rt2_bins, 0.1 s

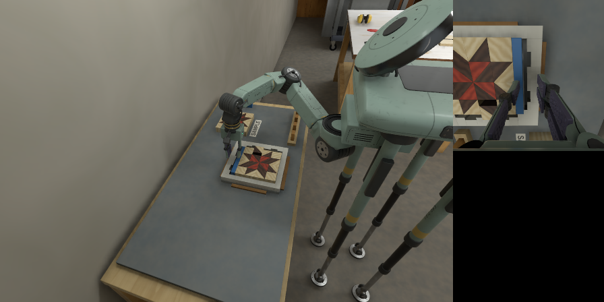R 621 75 941, 0 1 -100, 100 -1 0, 32. Base. Camera 370 783 1647, 27 -68 -68, -95 -31 -7

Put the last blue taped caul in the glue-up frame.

0 128 128 128 128 128 128 186 126 124 128
